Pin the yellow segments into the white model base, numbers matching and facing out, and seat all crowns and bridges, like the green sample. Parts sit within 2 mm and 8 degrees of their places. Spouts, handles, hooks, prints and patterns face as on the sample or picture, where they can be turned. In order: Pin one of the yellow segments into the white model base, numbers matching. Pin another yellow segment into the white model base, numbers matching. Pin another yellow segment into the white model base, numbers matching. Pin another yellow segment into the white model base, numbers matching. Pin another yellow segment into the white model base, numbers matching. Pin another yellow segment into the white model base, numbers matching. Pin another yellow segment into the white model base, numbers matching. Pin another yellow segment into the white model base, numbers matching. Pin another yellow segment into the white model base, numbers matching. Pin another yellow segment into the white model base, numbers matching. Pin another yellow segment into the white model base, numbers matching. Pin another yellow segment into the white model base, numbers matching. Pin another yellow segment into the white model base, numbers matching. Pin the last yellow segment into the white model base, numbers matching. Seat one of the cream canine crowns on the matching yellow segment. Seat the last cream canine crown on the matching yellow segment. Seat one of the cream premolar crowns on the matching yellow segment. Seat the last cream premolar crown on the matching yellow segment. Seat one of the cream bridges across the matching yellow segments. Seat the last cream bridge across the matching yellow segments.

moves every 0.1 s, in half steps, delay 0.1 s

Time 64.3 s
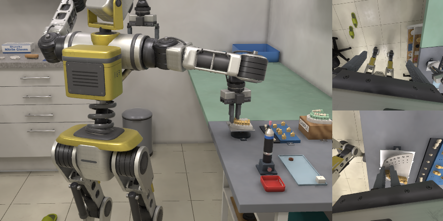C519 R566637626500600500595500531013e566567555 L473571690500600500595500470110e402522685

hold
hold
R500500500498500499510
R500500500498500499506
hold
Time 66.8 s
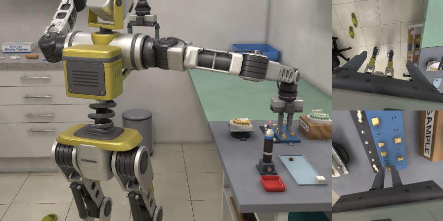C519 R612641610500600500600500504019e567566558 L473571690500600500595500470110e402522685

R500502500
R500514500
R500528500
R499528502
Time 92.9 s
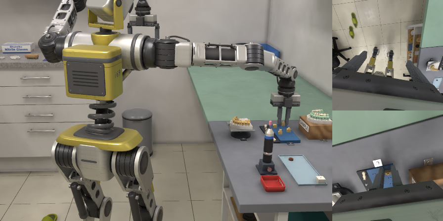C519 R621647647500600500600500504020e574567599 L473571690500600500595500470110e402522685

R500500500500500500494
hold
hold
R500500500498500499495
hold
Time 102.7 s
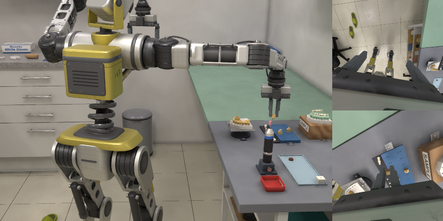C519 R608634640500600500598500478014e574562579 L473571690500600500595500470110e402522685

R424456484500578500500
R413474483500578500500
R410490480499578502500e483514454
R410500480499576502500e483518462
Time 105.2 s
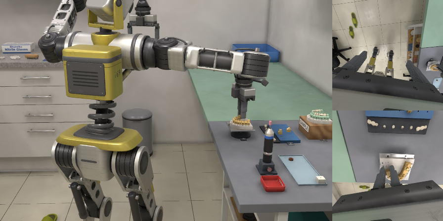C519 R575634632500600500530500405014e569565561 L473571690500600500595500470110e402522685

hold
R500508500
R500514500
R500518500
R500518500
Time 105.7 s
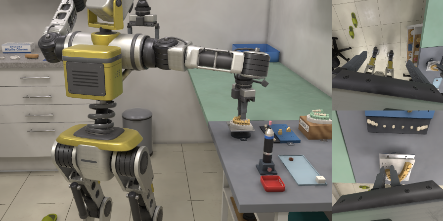C519 R575635632500600500530500405014e569565561 L473571690500600500595500470110e402522685

R500514500
hold
R500506500
R500502500
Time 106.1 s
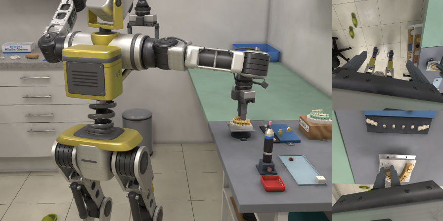C519 R575637632500600500530500405014e569565562 L473571690500600500595500470110e402522685

R500500500
hold
hold
R500500500500500500510
R500500500500500500505
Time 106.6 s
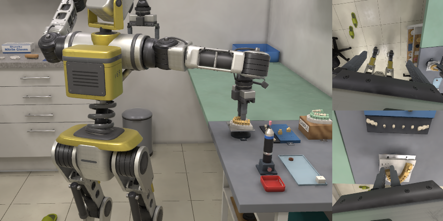C519 R575637632500600500530500405015e569565561 L473571690500600500595500470110e402522685

hold
hold
R500488500
R500466500
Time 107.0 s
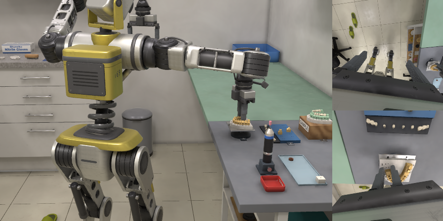C519 R575636632500600500530500405019e569565561 L473571690500600500595500470110e402522685

R517460498500486500500
R549472496500462500503
R578484494500442500500
R595494492500430500500
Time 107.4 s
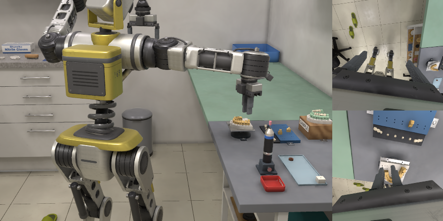C519 R582629631500600500548500412019e569565560 L473571690500600500595500470110e402522685

R602500492500424500500
R603504492500422500503
R603512492501422498500
R602522492501422498500
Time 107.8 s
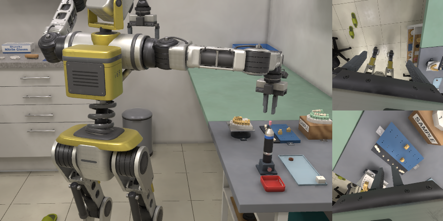C519 R604629630499600500587501451022e571563566 L473571690500600500595500470110e402522685

R585534492501428498500
R562544494501438498500
R538544496501456498500
R515536498
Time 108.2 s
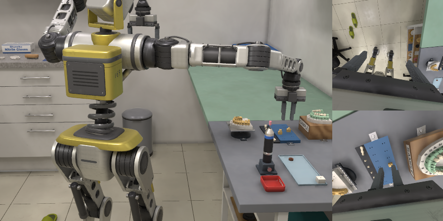C519 R621637629499600500600501499022e573562577 L473571690500600500595500470110e402522685

R502522499
R500510500
hold
hold
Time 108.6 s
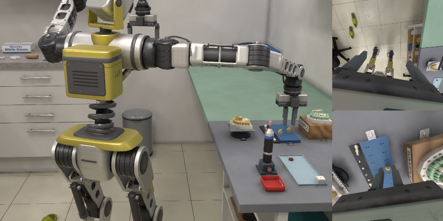C519 R622641628500600500600500504022e574563580 L473571690500600500595500470110e402522685

hold
R500514500
R500530500
R500530500
R499520502
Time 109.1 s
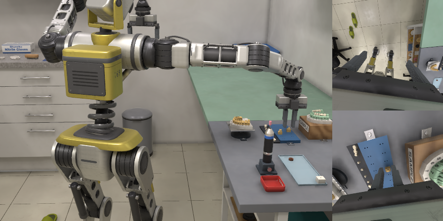C519 R622645628500600500600500503022e574564581 L473571690500600500595500470110e402522685

R500510500
hold
hold
R500500500500500500494
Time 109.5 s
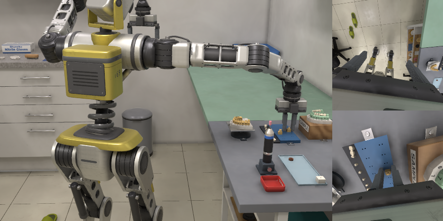C519 R622647629500600500600500504022e574564582 L473571690500600500595500470110e402522685

hold
R500500500500500500494
hold
hold
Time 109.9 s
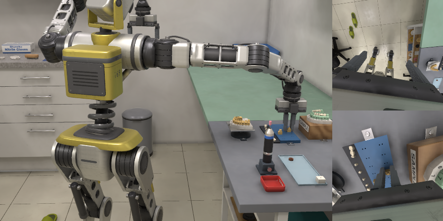C519 R622647629500600500600500504014e574564582 L473571690500600500595500470110e402522685

hold
R500482500500500500495
R498462499500504500500
R489440501500526500500
R474426503500552500500
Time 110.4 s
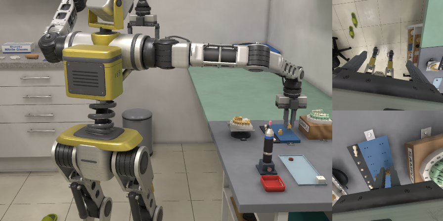C519 R621642628500600500600500500014e574564580 L473571690500600500595500470110e402522685

R447426506499570502500
R421438508499578502500
R406462510498582499500
R396482511498582501500
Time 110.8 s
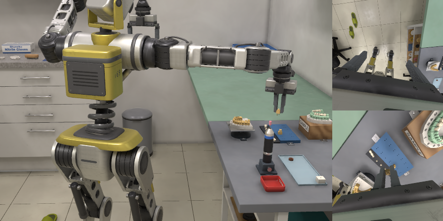C519 R608627630501600501586500449014e572563569 L473571690500600500595500470110e402522685

R390496510499582502500
R392502510499580502500
R406510510499570502500e493506488
R428516508499556502500e495508495
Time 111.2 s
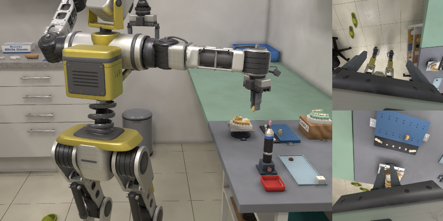C519 R585626632501600500541500409014e569563562 L473571690500600500595500470110e402522685

R460526504501532502500
R487532503
R498530499499502502500
R500522500
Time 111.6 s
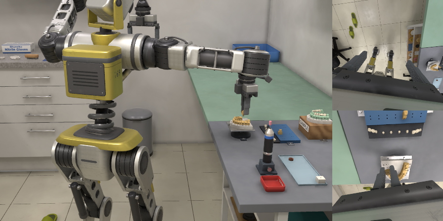C519 R578631632500600500522500403014e569564561 L473571690500600500595500470110e402522685

hold
hold
R500500500
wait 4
R498502499
hold
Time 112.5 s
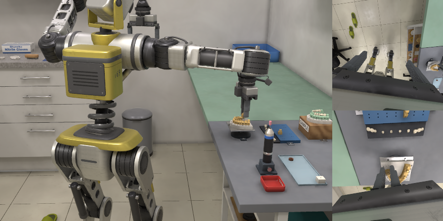C519 R578633632500600500522500403014e569564562 L473571690500600500595500470110e402522685

R498500499
hold
hold
R500506500
R500510500
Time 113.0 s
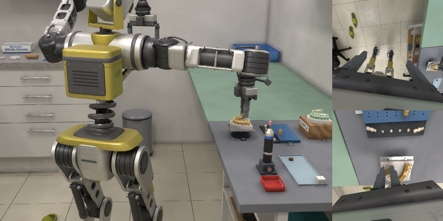C519 R577634632500600500522500403014e569564562 L473571690500600500595500470110e402522685

R500508500
hold
hold
R500508500
R500514500
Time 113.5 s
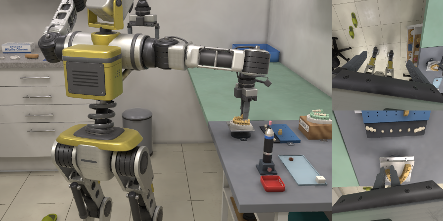C519 R577635632500600500522500403014e569564562 L473571690500600500595500470110e402522685

R500518500
R500518500
R500514500
hold
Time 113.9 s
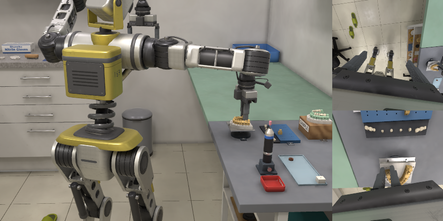C519 R577637632500600500522500403014e570564563 L473571690500600500595500470110e402522685

R500506500
R500502500
hold
R500500500
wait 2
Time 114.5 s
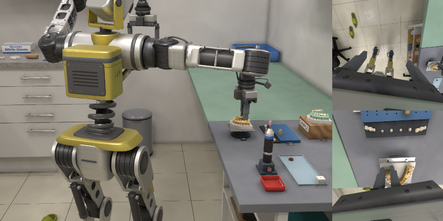C519 R577637632500600500522500403014e569564563 L473571690500600500595500470110e402522685

R500500500500500500510
R500500500500500500505
hold
hold
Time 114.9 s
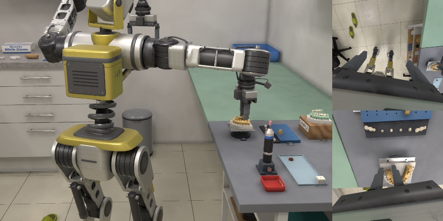C519 R577637632500600500522500403019e569564563 L473571690500600500595500470110e402522685

R500488500
R500466500
R513460497500486500500
R536470489500458500500
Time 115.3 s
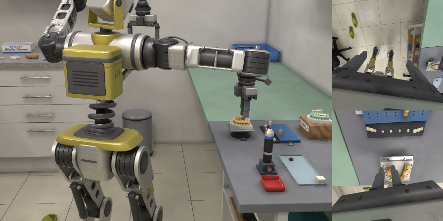C519 R578632632500600500524500403019e569564562 L473571690500600500595500470110e402522685

R557486482500436500503
R570496477500426500500
R575502476500420500500
R577508477500418500500e500506506
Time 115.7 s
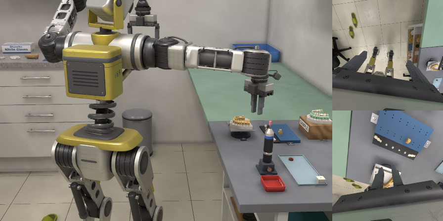C519 R591629628500600500566500425022e569563560 L473571690500600500595500470110e402522685

R575516476500418500500
R572524478501416498500
R559532481501424498500
R543538487500436500500
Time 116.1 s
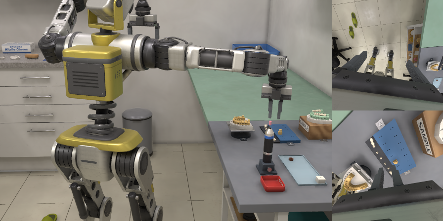C519 R607633623500600500597500477022e570564563 L473571690500600500595500470110e402523685

R525538492501456498500
R509532496501480498500
R502520499
hold
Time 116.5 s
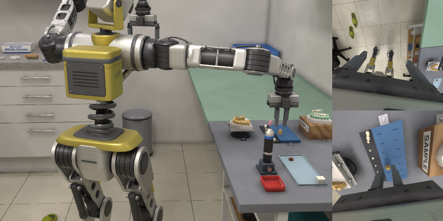C519 R612641622500600500600500504022e571564566 L473571690500600500595500470110e402523685

R498502501500500500500
hold
R500500500
R500508500
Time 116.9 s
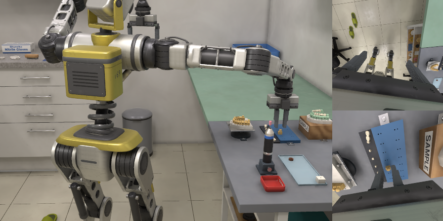C519 R612641622500600500600500504022e571564567 L473571690500600500595500470110e402523685

R500524500
R500530500
R500524500
R500514500
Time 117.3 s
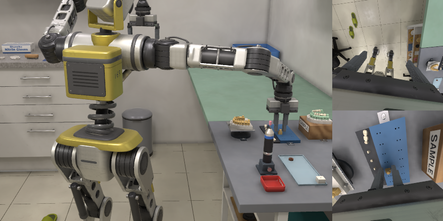C519 R612646622500600500600500504022e571564568 L473571690500600500595500470110e402523685

hold
hold
R500500500500500500494
hold
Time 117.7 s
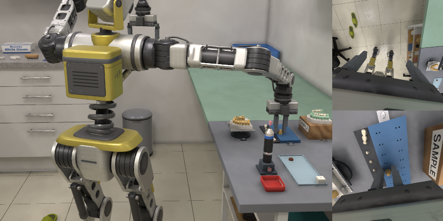C519 R612647622500600500600500504022e572564569 L473571690500600500595500470110e402523685

R500500500500500500494
hold
R500500500500500500495
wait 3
R500482500
